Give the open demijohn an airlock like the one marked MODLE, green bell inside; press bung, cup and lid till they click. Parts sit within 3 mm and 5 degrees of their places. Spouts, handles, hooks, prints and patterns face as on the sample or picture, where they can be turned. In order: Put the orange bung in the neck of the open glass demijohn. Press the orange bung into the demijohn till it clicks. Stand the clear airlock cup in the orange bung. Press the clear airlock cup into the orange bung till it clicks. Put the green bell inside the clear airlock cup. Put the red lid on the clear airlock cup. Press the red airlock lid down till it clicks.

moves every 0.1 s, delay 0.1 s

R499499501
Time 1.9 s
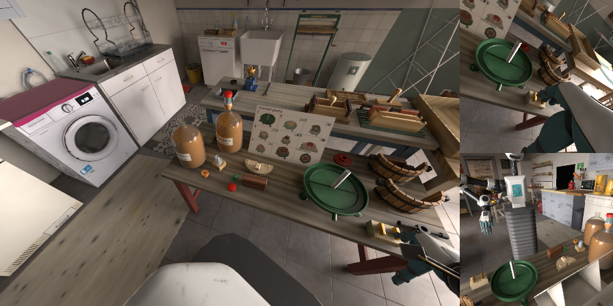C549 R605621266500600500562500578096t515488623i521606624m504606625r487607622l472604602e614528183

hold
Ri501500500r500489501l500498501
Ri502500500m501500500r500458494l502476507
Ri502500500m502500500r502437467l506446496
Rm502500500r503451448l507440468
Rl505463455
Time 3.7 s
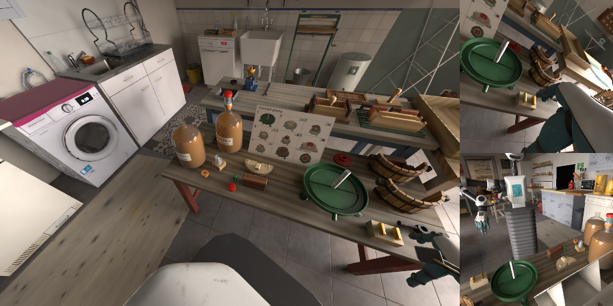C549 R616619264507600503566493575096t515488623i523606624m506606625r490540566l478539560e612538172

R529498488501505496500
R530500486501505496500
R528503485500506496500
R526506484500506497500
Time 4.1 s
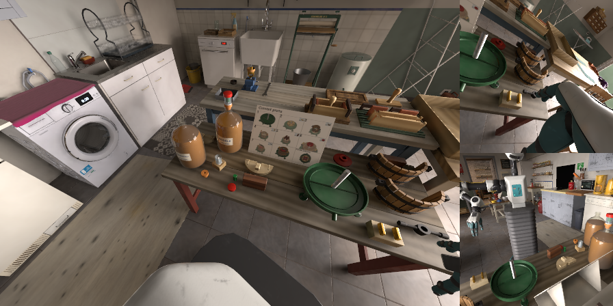C549 R628619259512599504571488570096t515488623i523606624m506606625r490540566l478539560e608552161

R524509483499506498500
R521512484499505500500
R517515485499504501500
R512518487499504502500e477553492
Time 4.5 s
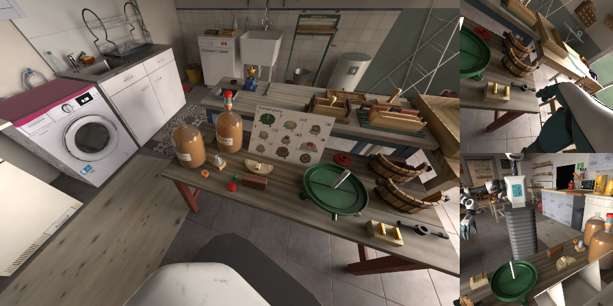C549 R638624252514599502575488565096t515488623i523606624m506606625r490540566l478539560e601570155

R508521489499503502500e478551497
R505521492499502503500e479544501
R502522495499501504500e479542504
R499521497499500504500
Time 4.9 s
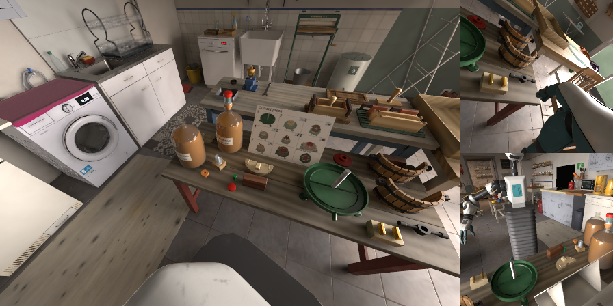C549 R641632248509600501578492562096t515488623i523606624m506606625r490540566l478539560e592589155

R497521499499500504500
R496518502500500504500
R495516503500499504500
R494513503500499503500
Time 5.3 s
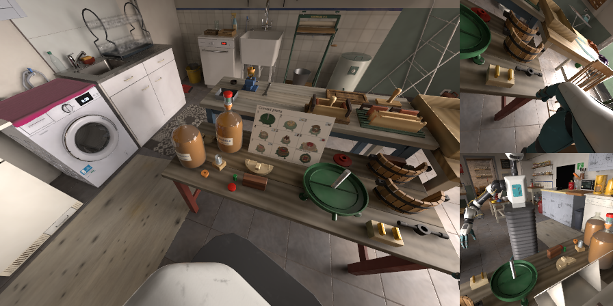C549 R640641247503600500578497562096t515488623i523606624m506606625r490540566l478539560e586601158

R495510503500499502500
R496506503500499502500
R498502502
hold
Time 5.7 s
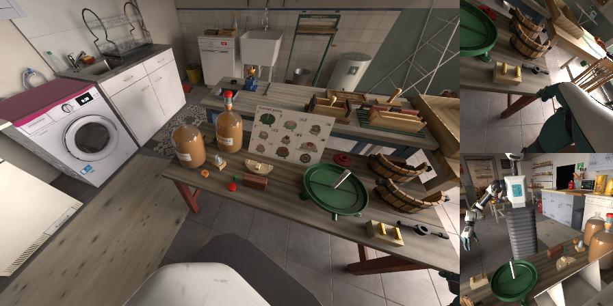C549 R639645248500600500577500563096t515488623i523606624m506606625r490540566l478539560e583605160

hold
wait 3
R498498502
R498497502
hold
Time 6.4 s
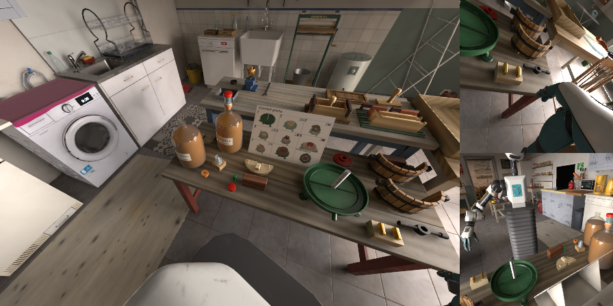C549 R638645248500600500577500563096t515488623i523606624m506606625r490540566l478539560e583606161

hold
hold
B500500501
B500502506
B500504515
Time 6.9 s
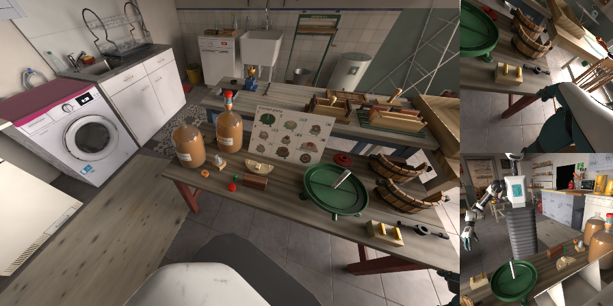C549 R638645248500600500577500563096t515488623i523606624m506606625r490540566l478539560e583606161

B499506525
B499508534
B499511543
B499513551
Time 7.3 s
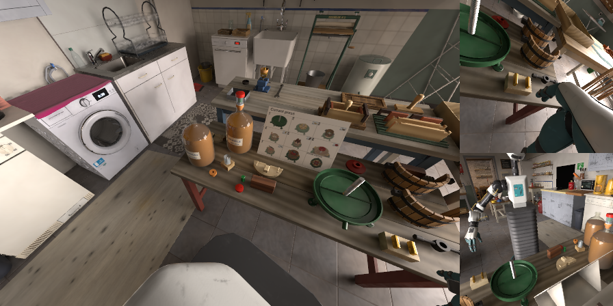C549 R638645248500600500577500563096t515488623i523606624m506606625r490540566l478539560e583606161

B498515559
B498517566
R499499501 B498518571
B498519577
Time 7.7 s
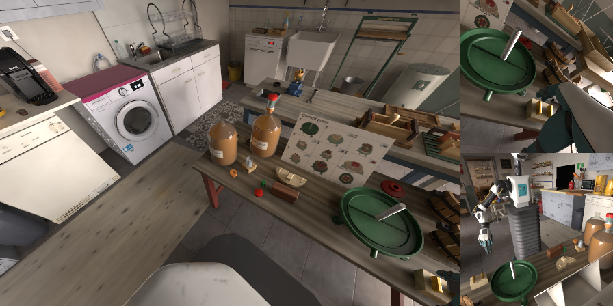C549 R638645248500600500577500563096t515488623i523606624m506606625r490540566l478539560e583606161

B497520580
B497520581
B497521584
B497521584
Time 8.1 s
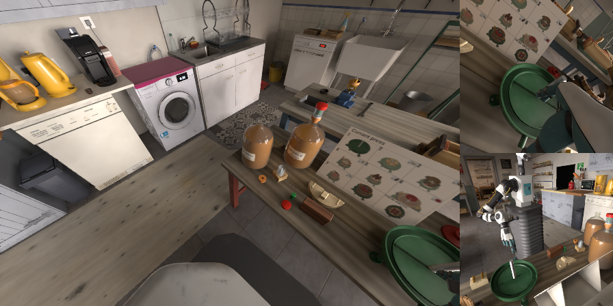C549 R638645248500600500577500563096t515488623i523606624m506606625r490540566l478539560e583606161

B497521582
B497520581
B498519577
B498518573
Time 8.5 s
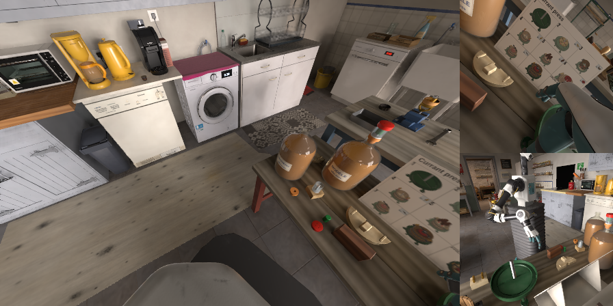C549 R638645248500600500577500563096t515488623i523606624m506606625r490540566l478539560e583606161

B498517567
B498515561
B498514554
B499512545
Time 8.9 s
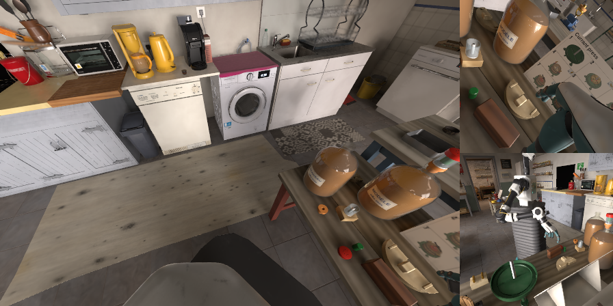C549 R638645248500600500577500563096t515488623i523606624m506606625r490540566l478539560e583606161

B499509536
B499506527
B499504518
B500502509
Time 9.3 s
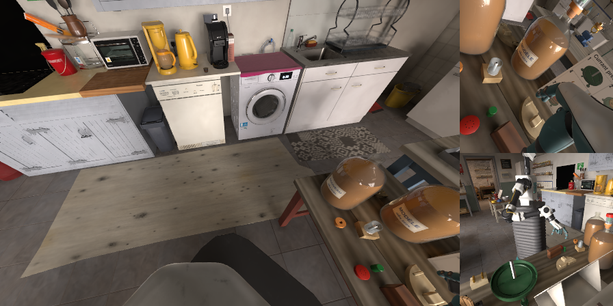C549 R639645248500600500577500563096t515488623i523606624m506606625r490540566l478539560e583606160

hold
hold
hold
hold
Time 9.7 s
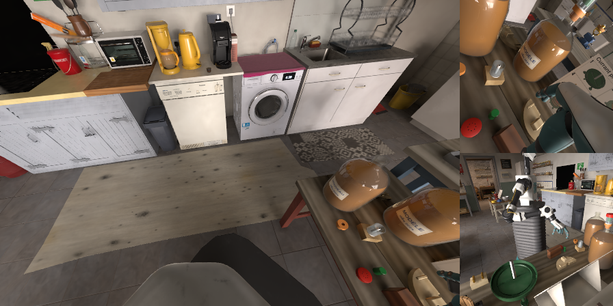C549 R638645248500600500577500563096t515488623i523606624m506606625r490540566l478539560e583606161

R497501508500497500500t500509501i500488501m500491500
R494505516500494500500t500512501i500485501m500488500
R491509528500489500500t500514501i501487500m500488500
R489512535500484500500t500505500i501496500m500490500
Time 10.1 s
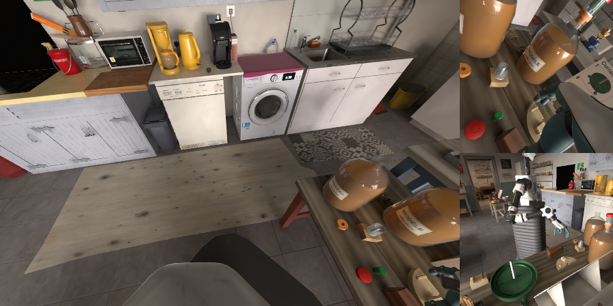C549 R637647254499600500572500569078t515500624i523591625m506595625r490540566l478539560e578615169

R487512538500480499500t500505500i500498500m500495500
R488512536500479499500i500498500m500499500
R489511533500479500500t500513500i499493500m500497500r500500498l501500498
R489510532500480500500t500504500i500498500r500500499l501500499
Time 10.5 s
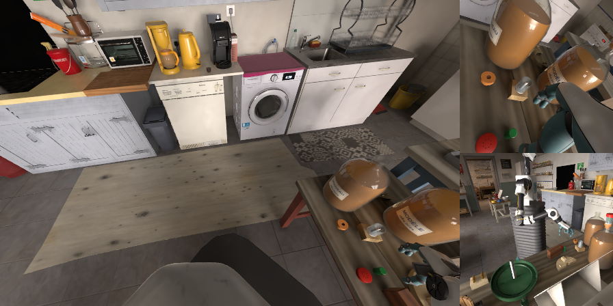C549 R632652268500600500550500587067t515507624i524587625m506590625r490540566l478539560e572626187

R489510531500480500500t500499500i500501500m500499500r500500501
R489510531500480499500t500495500r500500501l500500501
R489510531500480499500i500502500
R489511532500479500500
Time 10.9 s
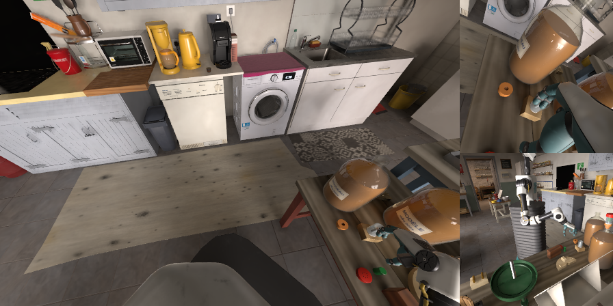C549 R628657278500600500528500596067t515506624i524588625m506588625r490540566l479539560e570628198

R488511534500479500500
R488512535500480500500
R487513538500482500500
R487513538501485500500
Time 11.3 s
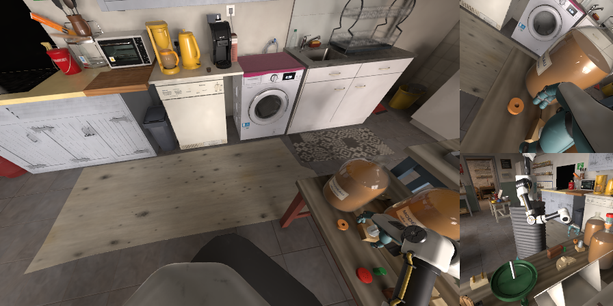C549 R623663294500600499496501600068t515506624i524588625m506588625r490540566l479539560e569628218

R488509531501491499500
R492505520500496499500
R496502509
R498500503
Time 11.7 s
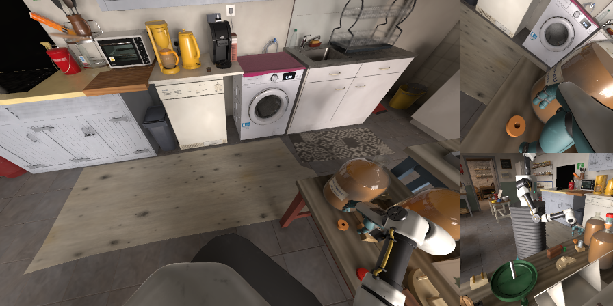C549 R620666303500600500487500599068t515506624i524588625m506588625r490540566l479539560e567626228

hold
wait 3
R499498499
hold
hold
